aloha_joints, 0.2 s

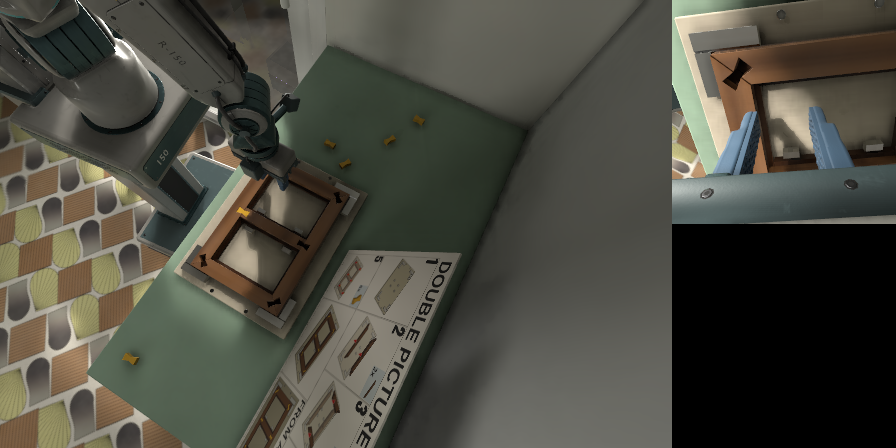R joints 24 27 24 138 -32 20 -55, 394 -17 902, 0 0 -100, 99 -13 0, 40. Torso joints 570. Base. Camera 639 -255 1522, -14 30 -94, 92 40 -1
[0.417, 0.470, 0.412, 2.404, -0.565, 0.352, -0.951, 0.36, 0.570, 0.000, 0.000, 0.000]

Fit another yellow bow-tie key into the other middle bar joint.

[0.250, 0.504, 0.412, 2.328, -0.535, 0.395, -0.818, 0.36, 0.570, 0.000, 0.000, 0.000]
